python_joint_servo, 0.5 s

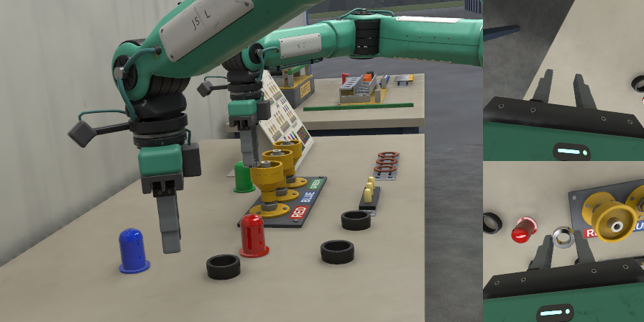R joints 97 27 -94 87 -84 89 -121, 641 -102 159, 0 1 -100, 2 -100 -1, 35. L joints -43 134 29 94 121 -67 46, 603 407 181, 0 0 -100, 36 -93 0, 34. Torso joints 590. Base. Camera 297 1076 442, 29 -93 -23, -96 -28 -8
right.servo_j([1.689, 0.473, -1.643, 1.521, -1.463, 1.552, -2.120])
right.gripper.move(0.035)
left.servo_j([-0.753, 2.336, 0.498, 1.644, 2.109, -1.175, 0.796])
left.gripper.move(0.034)
torso.move(0.590)
base.move(0.000, 0.000, 0.000)

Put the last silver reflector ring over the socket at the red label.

right.servo_j([1.723, 0.649, -1.653, 1.596, -1.446, 1.575, -2.219])
right.gripper.move(0.032)
left.servo_j([-0.752, 2.336, 0.499, 1.642, 2.110, -1.177, 0.795])
torso.move(0.589)
